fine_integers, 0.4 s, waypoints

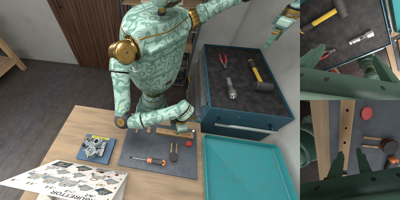R 386 -169 116, -1 0 -100, 85 -52 -1, 29. L 458 361 476, 0 0 -100, 0 -100 0, 110. Base. Camera 554 -514 867, -45 39 -80, 66 75 0
38644,-16901,11624,-27328,-15352,46,2930,45784,36109,47624,31412,20,43,11000,0,0,0

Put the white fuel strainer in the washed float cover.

42665,-8452,9899,-21930,-22364,-159,2930,45791,36099,47611,31403,19,35,11000,13,6,2
